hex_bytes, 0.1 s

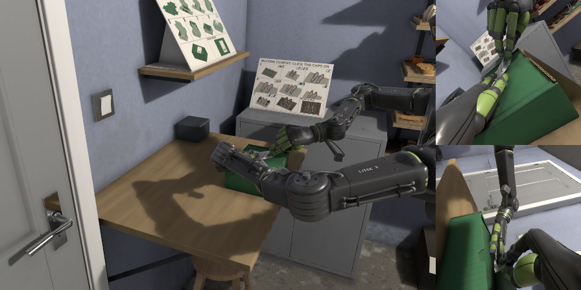R 197 487 1045, -78 59 22, -56 -51 -65, 0, tips 14 40 124, 23 49 125, 7 51 125, -10 41 60, -22 40 54. L 97 573 995, 10 96 27, -37 28 -89, 36, tips 56 -104 74, 27 -150 89, 5 -161 92, -18 -151 90, -40 -123 84. Base. Camera 1515, 1 41 91, 100 -1 0

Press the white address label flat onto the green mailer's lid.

7FF805807800800800FEF800800800800800800800800800800800800800800800800800800800800800C8B7F17F37FF8008008008008278327F380B80C7F1801804800800800
